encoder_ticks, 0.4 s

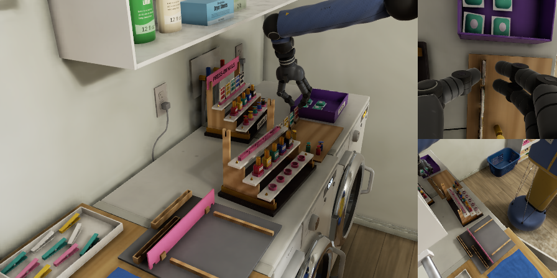R joints 99 28 -139 38 -80 25 -84, 943 -643 98, -16 -26 -95, -99 -1 17, 19, tips 0 -21 176, 15 21 178, -15 20 178. Torso joints 737. Camera 431 815 720, 48 -75 -46, -85 -53 -4
3172,2367,472,2482,1143,2337,1093,19,0,-21,176,15,21,178,-15,20,178,737

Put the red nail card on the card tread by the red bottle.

3160,2374,482,2490,1162,2325,1108,19,0,-21,176,15,21,178,-15,20,178,737
